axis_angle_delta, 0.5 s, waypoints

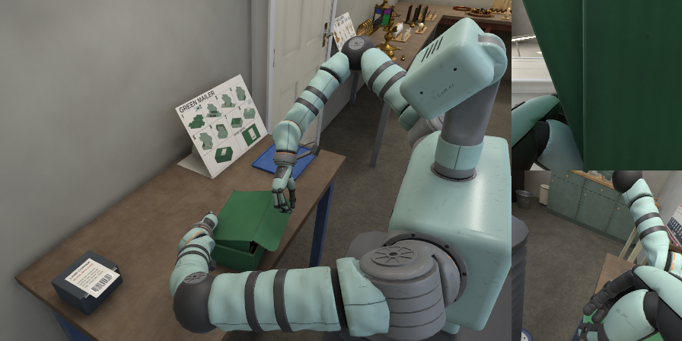R 356 -69 187, -40 7 -91, 18 98 -1, 9, tips 12 29 104, 18 50 106, 4 50 105. L 605 10 63, 67 -27 -70, 9 95 -28, 22, tips 12 -22 104, 18 -57 106, 4 -57 105. Base. Camera 105 578 804, 39 -71 -58, -88 -48 0

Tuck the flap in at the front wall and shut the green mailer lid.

right position: -2.3 -0.6 -7.8; rotation: 0.16 -0.99 0.00 38.1; gripper: 0.9; thumb: 0.0 -0.1 0.0; index: 0.0 0.0 0.0; middle: -0.1 0.0 0.0
left position: -0.1 0.0 0.0; rotation: 0.51 -0.82 0.26 0.1; thumb: 0.1 0.0 0.1; index: 0.0 0.1 -0.1; middle: 0.0 0.0 0.0
base: 0.0 0.0 0.0
